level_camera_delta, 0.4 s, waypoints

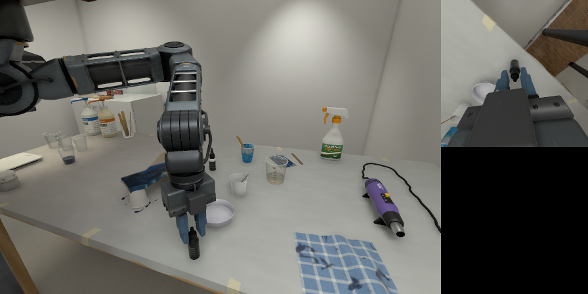R -69 328 344, 0 100 -1, -86 -1 -51, 27. Camera 397, -1 37 93, 100 3 0

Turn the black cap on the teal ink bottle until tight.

R500499500500454500500
